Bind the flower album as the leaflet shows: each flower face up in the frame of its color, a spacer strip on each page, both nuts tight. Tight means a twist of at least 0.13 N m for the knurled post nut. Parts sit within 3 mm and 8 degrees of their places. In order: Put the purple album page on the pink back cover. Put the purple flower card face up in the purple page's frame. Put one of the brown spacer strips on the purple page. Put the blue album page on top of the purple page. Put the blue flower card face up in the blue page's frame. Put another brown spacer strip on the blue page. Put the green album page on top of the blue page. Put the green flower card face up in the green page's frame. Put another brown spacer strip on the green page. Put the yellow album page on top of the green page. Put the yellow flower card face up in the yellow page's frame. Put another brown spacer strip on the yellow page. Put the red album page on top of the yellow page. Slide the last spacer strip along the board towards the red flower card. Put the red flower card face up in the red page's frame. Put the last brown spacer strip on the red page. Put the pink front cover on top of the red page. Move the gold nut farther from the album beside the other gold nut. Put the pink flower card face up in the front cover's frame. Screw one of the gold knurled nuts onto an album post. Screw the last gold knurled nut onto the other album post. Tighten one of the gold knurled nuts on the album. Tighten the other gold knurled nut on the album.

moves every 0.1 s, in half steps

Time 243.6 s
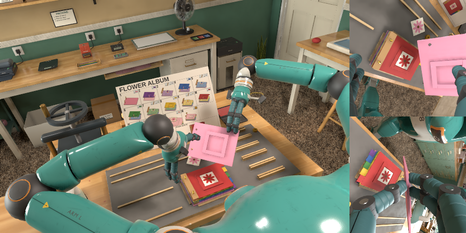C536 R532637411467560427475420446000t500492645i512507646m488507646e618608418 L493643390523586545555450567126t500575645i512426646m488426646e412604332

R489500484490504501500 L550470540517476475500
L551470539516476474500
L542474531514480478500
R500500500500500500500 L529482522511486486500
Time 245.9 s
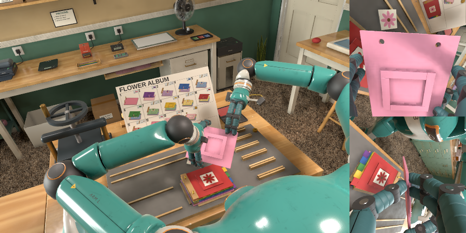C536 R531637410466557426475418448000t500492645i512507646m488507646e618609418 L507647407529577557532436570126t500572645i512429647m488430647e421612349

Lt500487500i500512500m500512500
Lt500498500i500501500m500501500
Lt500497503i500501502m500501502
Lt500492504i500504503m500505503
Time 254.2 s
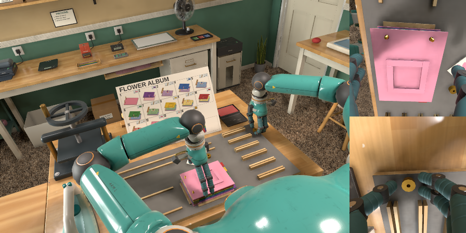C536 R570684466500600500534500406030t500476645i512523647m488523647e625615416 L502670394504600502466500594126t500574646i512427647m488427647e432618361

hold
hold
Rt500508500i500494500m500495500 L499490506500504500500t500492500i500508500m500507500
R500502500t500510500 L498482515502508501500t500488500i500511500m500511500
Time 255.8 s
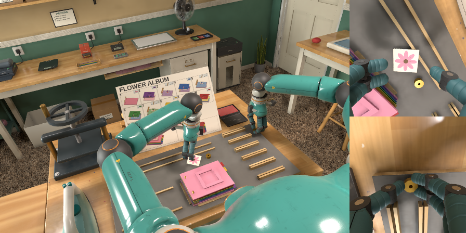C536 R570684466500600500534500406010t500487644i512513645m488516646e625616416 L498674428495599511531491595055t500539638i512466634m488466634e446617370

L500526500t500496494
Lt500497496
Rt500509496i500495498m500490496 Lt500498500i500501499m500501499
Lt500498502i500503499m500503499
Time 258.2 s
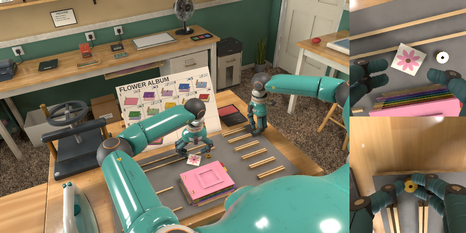C536 R570684466500600500534500406010t500487644i512513645m488516646e625616416 L499676427494599513600506504051t500534632i512467633m488467633e446616371

L501502498499538506500
L501500498497538505500
L501498498498536503500
L502500501500528504500
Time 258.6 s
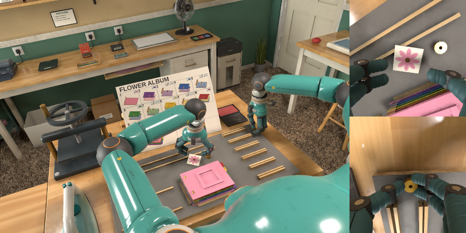C536 R570684466500600500534500406010t500487644i512513645m488516646e625616416 L499676426494599513597509476051t500534632i512467633m488467633e446615371

L500500500501518503500
L500500500499510502500
L500500500
hold
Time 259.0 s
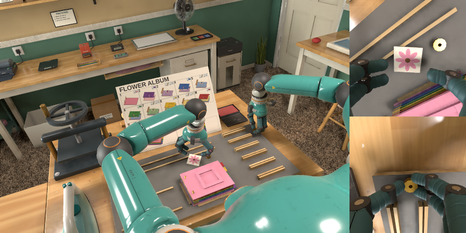C536 R570684466500600500534500406010t500487644i512513645m488516646e625616416 L499676426494599513595510470051t500534632i512467633m488467633e446615371

hold
L499510502
L498522503501500498500
L498534503
L497538505
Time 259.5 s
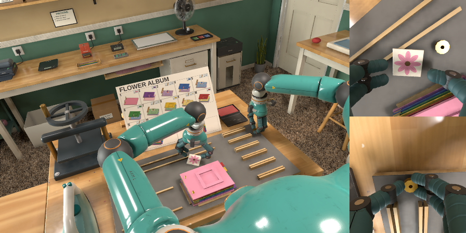C536 R570684466500600500534500406010t500487644i512513645m488516646e625616416 L499681427494599513595509470051t500534632i512467633m488467633e446617371

L497534505
L498526503
L499516502
L500510500
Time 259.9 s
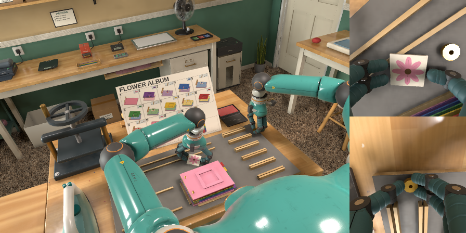C536 R570684466500600500534500406010t500487644i512513645m488516646e625616416 L499686428494599513595509470051t500534632i512467633m488467633e446620371

hold
L500502500498500499500
hold
Li500499501
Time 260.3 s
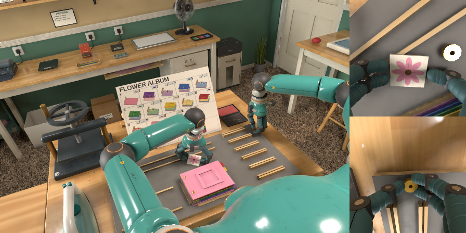C536 R570684466500600500534500406010t500487644i512513645m488516646e625616416 L499687428495599513595509470051t500534632i512467632m488467633e447620371

hold
Lt500495498i500505499m500505498
L500504500
hold
Lt500503500i500505499m500501499
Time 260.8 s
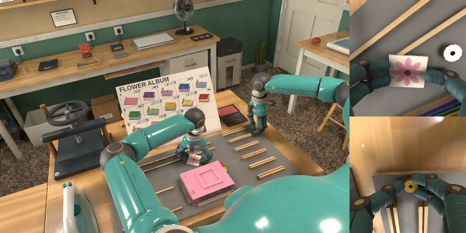C536 R570684466500600500534500406010t500487644i512513645m488516646e625616416 L499687428495599513595509470044t500531630i512470631m488470631e447621371

Lt500501501i500502499m500502499
Lt500499500i500503499m500503499
Lt500497500i500501499m500503499
L500502500t500497499i500502500
hold
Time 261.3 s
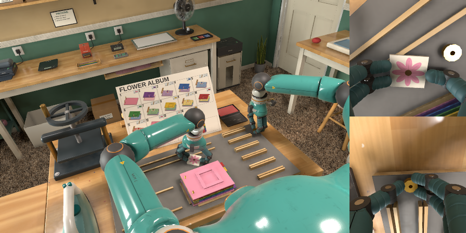C536 R570684466500600500534500406010t500487644i512513645m488516646e625616416 L499687428495599513595509470043t500532630i512472630m488472630e447621371

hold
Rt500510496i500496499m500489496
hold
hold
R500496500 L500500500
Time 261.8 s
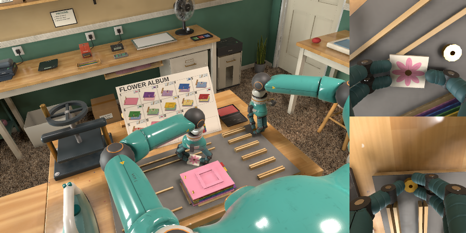C536 R570684466500600500534500406010t500488644i512514646m488516646e625616416 L499687428495599513595509470043t500532630i512472630m488472630e447621371

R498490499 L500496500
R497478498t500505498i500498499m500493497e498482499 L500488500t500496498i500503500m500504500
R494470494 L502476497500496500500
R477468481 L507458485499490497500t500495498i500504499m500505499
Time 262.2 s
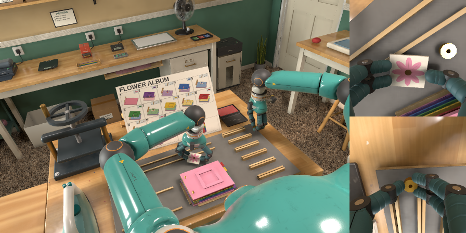C536 R569679465500600500534500406010t500487644i512514646m488515645e625613416 L499683427495599512596509472043t500531630i512472631m488472631e447619371

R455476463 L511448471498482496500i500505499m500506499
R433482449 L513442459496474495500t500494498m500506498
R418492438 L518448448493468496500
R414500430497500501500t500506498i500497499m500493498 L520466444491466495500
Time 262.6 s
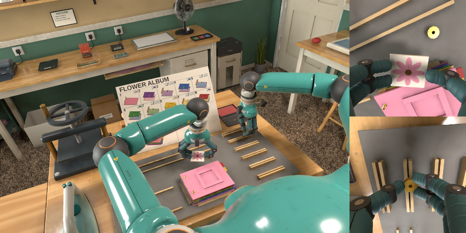C536 R554676453501600500534500406010t500487644i512514646m488515645e621611418 L502672417496600508600505492043t500532630i512472631m488472631e444613369

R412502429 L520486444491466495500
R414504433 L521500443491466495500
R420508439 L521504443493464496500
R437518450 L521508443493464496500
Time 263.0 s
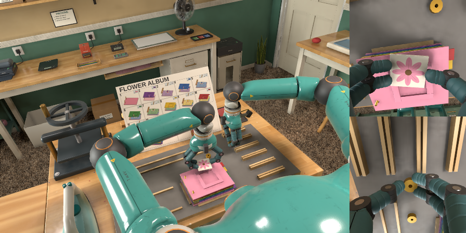C536 R536677439500600500534500406010t500487645i512514646m488515646e610613420 L507671405498600503598502518043t500532630i512472631m488472631e443613368

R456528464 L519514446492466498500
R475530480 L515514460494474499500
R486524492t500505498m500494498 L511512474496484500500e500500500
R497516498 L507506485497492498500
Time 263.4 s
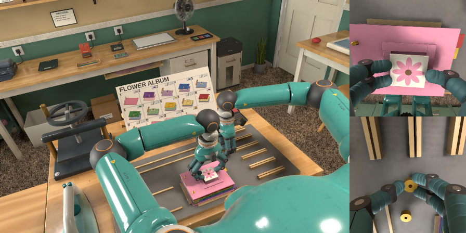C536 R531683435500600500534500406010t500487645i512514646m488515646e604616421 L510674397499600499594502534043t500532630i512472631m488472631e442615368

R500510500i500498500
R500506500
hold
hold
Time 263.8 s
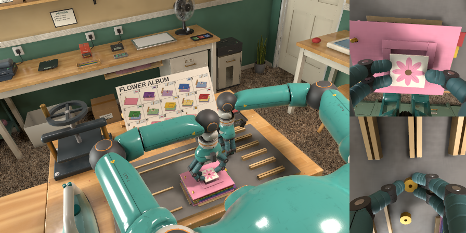C536 R531684435500600500534500406010t500487645i512514646m488515646e604617421 L510674397499600498594501534043t500532630i512472631m488472631e442615368

hold
Rt500502499i500499499m500497499 L497506501
Rt500501500i500501500m500499500 L497510501502500501500
Rt500499500i500502500m500502500 L499514502
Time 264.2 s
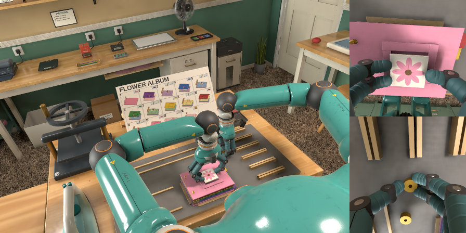C536 R531684435500600500534500406011t500487645i512514646m488516646e604617421 L510675397499600499594501535043t500532630i512472631m488472631e442615368

Rt500497500i500503500m500503500 L499514502
Rt500496500i500504500m500504500 L499510502
Rt500492500i500507500m500507500 L500506500
Rt500493500
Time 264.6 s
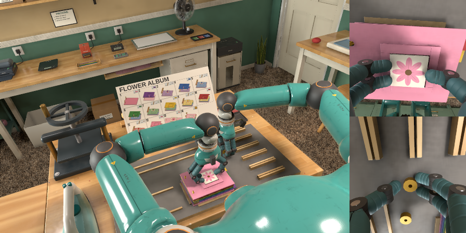C536 R531684435500600500534500406023t500480645i512520646m488521646e604617421 L510677397499600499594501534043t500532630i512472631m488472631e442616368

Rt500494500m500503500
hold
hold
Rm500500501
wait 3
L503502499t500495499m500506498
hold
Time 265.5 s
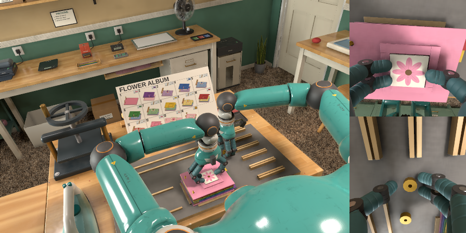C536 R531684435500600500534500406029t500476645i512522646m488523647e604617421 L510677397499600499594501534043t500532630i512472631m488472631e442616368

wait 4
Lt500498499i500502499m500503499
Lt500500501i500499500m500499500
Lt500501502i500498500m500498500
Lt500503504i500497500m500497500
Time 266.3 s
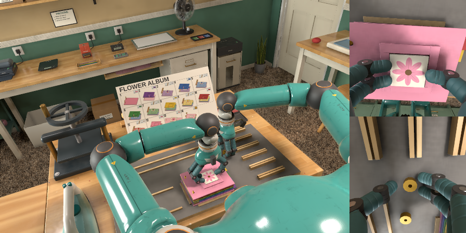C536 R531684435500600500534500406029t500476645i512522646m488523647e604617421 L510677397499600499594501534043t500532630i512472631m488472631e442616368

Li500497500
Lt500503503m500498500
hold
Lt500504502
R500492500 L501498503
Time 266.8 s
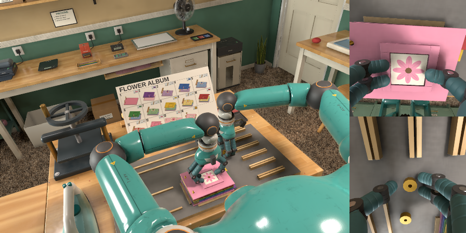C536 R531684435500600500534500406029t500476645i512522646m488523647e604617421 L510677397499600499594501534046t500532632i512469631m488469631e442616368

R502478501 L501490510
R516462501 L503482533t500504500
R539450501 L506476560t500501500i500497502m500498502
R566446503e564460488 L511480582t500499498
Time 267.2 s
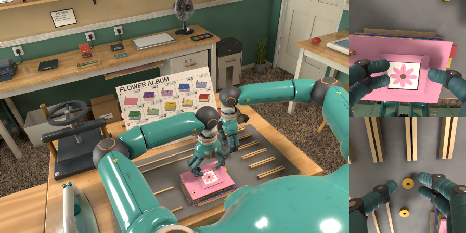C536 R534678435500600500534500406029t500476645i512523646m488523647e609613421 L510674402499600499594501534050t500536633i512469631m488469631e445614370

R588448502 L511490596502502501500i500498501
R599450502 L510506598
R602448502500500500500 L508516594
R602448502 L507522577
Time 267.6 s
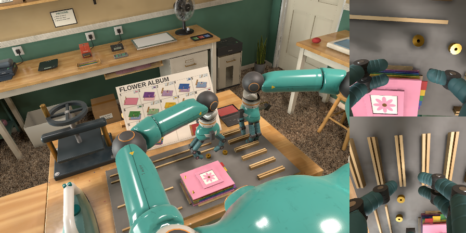C536 R553667436500600500534500406029t500476645i512523646m488523647e627605415 L512673422499600499594502534051t500534631i512466633m488467633e457615376

R599448502 L505522553
R586456501 L502516527
R567466501
R539480501 L499502502
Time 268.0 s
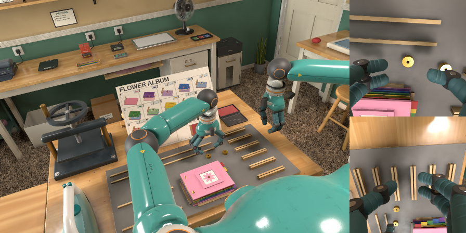C536 R574656436499600500534500406029t500476645i512523646m488523647e642600405 L513677432499600499594501534051t500534631i512466633m488467633e463616377

R513492501
hold
R499500502
R500500500 Lt500499499i500502498m500501498
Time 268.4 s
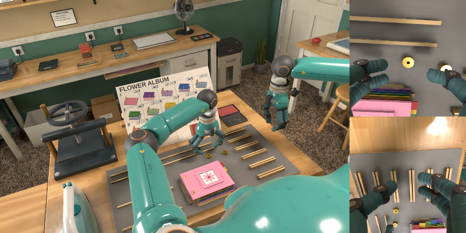C536 R576655436500600500534500406029t500476645i512523646m488523647e643599404 L513677432499600500594501534051t500534631i512466633m488467633e463616377

L501508498t500490498i500510498m500510498
L501520498t500499499i500501500m500501500
L501532498498500499500i500501499m500499499
L501538498t500496499i500506499m500505499
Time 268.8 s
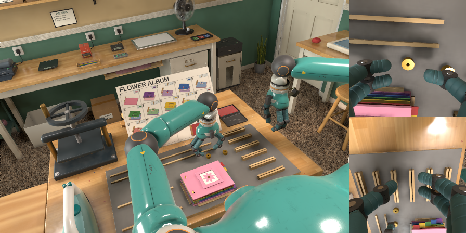C536 R576655436500600500534500406029t500476645i512523646m488523647e643599404 L513681431499600499594501534044t500531630i512470631m488470632e463618377

L501536498t500492499i500506499m500506499
L501530498501500498500t500493500
L500520500i500504500m500505500
L499512502t500499500
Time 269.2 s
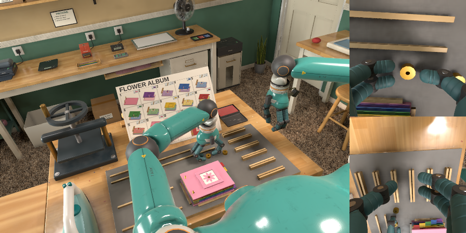C536 R576655436500600500534500406029t500476645i512523646m488523647e643599404 L513687431500600500594500534031t500524630i512476630m488476631e463622377

Lt500499500
Lt500501499m500502499
L501500498t500501500m500501500
Lt500499500m500499500
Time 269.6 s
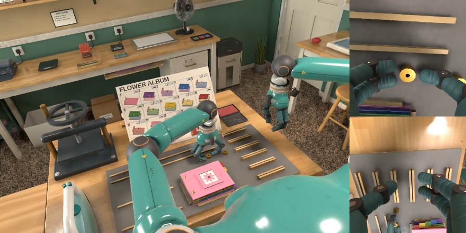C536 R576655436500600500534500406029t500476645i512523646m488523647e643599404 L514688431500600500594500534028t500524629i512478630m488479630e463622377

Li500502500m500501500
Lt500495500i500505500m500505500
Lt500495500m500505500
Li500505500m500505500
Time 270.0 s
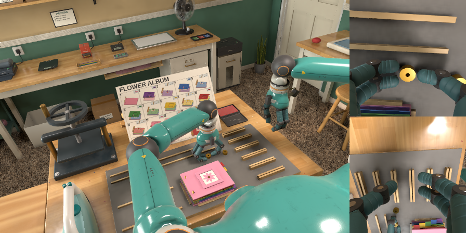C536 R576655436500600500534500406029t500476645i512523646m488523647e643599404 L514688431500600500594500534021t500520629i512482630m488482631e463622377

Lt500497500i500505500m500505500
Lt500497500i500505500m500505500
Lt500497500i500505500m500505500
Lt500501500i500502500m500505500
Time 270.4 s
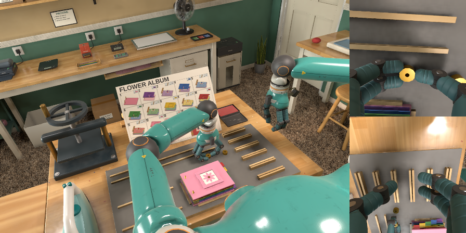C536 R576655436500600500534500406029t500476645i512523646m488523647e643599404 L513688431500600500594500534013t500517630i512487631m488487631e463622377

Lt500500499m500501500
Lt500498498i500501499m500501499
Lm500500499
Lt500496499i500502499m500501499
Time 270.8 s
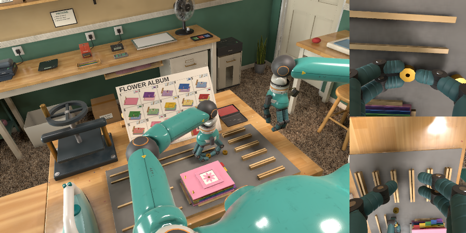C536 R576655436500600500534500406029t500476645i512523646m488523647e643599404 L513688431500600500594500534012t500517629i512487631m488488631e463622377

Lm500502499
Lt500498500
hold
hold
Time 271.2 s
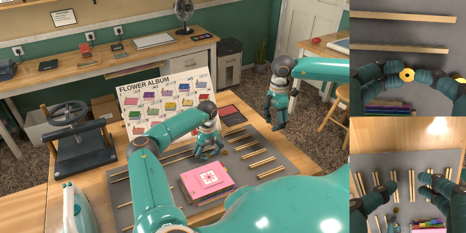C536 R576655436500600500534500406029t500476645i512523646m488523647e643599404 L513688431500600500594500534012t500516629i512487631m488488631e463622377

L500498500
L500494500
L500488500
L499482497500498500500
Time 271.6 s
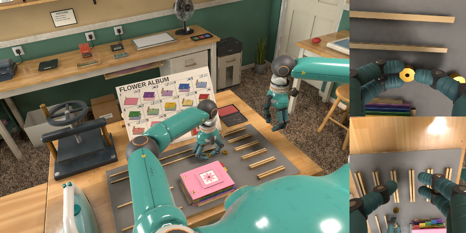C536 R576655436500600500534500406029t500476645i512523646m488523647e643599404 L514687431500600500594500534012t500517630i512487631m488488631e463622377

L494472487500492500500
L488460474500482500500
L484452462500472500500
L482448453500466500500
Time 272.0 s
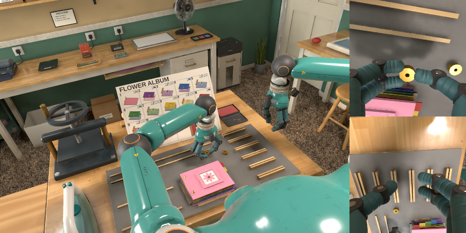C536 R576655436500600500534500406029t500476645i512523646m488523647e643599404 L512680427500600500591500542012t500517630i512488631m488488631e457617375

L479458450498464499500
L479470450498462499500t500497499i500503499m500503499
L479484447497462501500
L479494447497462501500
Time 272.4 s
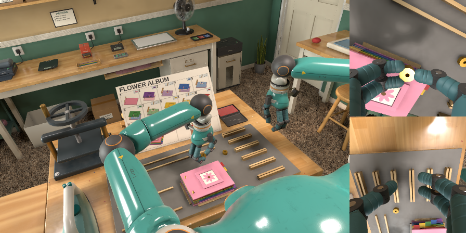C536 R576655436500600500534500406029t500476645i512523646m488523647e643599404 L507672415500600500573500568011t500516630i512488631m488488631e447614371

L480500448498464499500
L480502448500464500500
L480500448500462500500
L480500448498462499500
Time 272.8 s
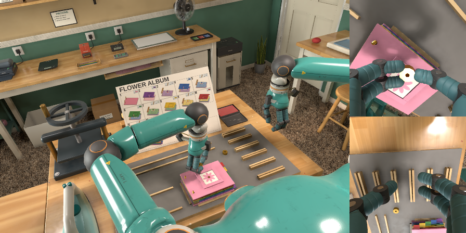C536 R576655436500600500534500406029t500476645i512523646m488523647e643599404 L503672404500600500552500586011t500516630i512488631m488488631e438613366

L479502450498462499500
L479504450497462501500
L480506448497464501500
L480508448498464499500
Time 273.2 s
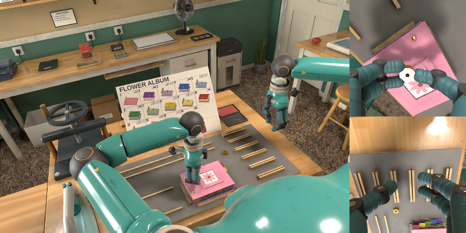C536 R576655436500600500534500406029t500476645i512523646m488523647e643599404 L498673392500600499526500597011t500516630i512488631m488488631e431614360

L483508459500470500500
L489506472500478500500
L493504484498462499500
L497502493497434501500
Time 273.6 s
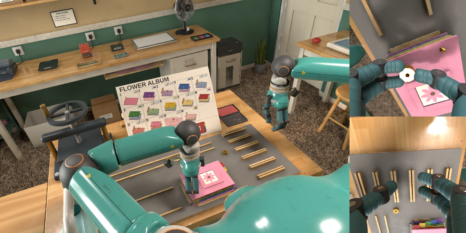C536 R576655436500600500534500406029t500476645i512523646m488523647e643599404 L496674386501600500502500600011t500516630i512488631m488488631e427614356

L500500500497416501500
L502500501500410500500m500503498e502492501
L500500500500408500500
L500500500500408500500
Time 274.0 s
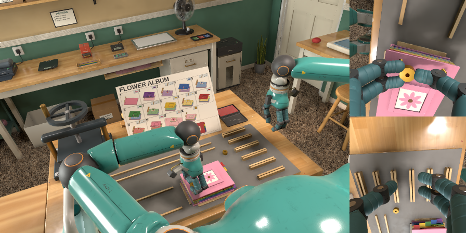C536 R576655436500600500534500406029t500476645i512523646m488523647e643599404 L496674385500600500441501581011t500516630i512488631m488489630e427613356

L500500500498410499500i500503499
L500500500498410499500
L500500500499408502500
L500500500499410502500
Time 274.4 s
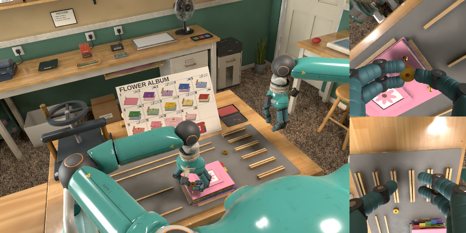C536 R576655436500600500534500406029t500476645i512523646m488523647e643599404 L495674385500600499403500526011t500516630i512488631m488489630e427614356

L500498500500436500500
hold
L500500500500494500500
hold
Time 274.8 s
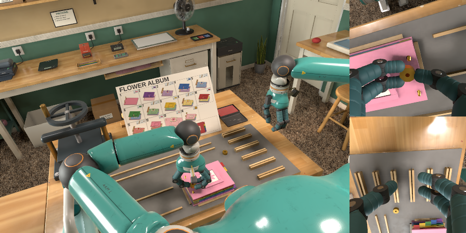C536 R576655436500600500534500406029t500476645i512523646m488523647e643599404 L495674385500600499400500498011t500516630i512488631m488489630e427614356

hold
L501504491
L500506481
L499506483
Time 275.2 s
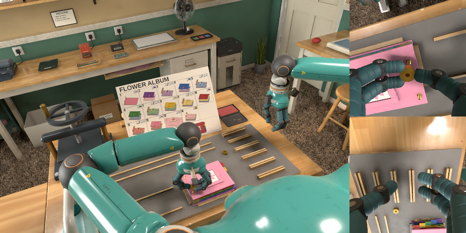C536 R576655436500600500534500406029t500476645i512523646m488523647e643599404 L496674384500600499400500498011t500516630i512488631m488489630e427614355

L498504487
L499504494
L501504498e498494499
L500504500
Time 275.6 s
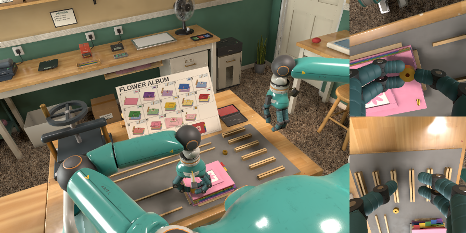C536 R576655436500600500534500406029t500476645i512523646m488523647e643599404 L495675382500600499400500498011t500516630i512488631m488489630e426614355

L500504500
L500506500
L500504500
L500504500m500502500
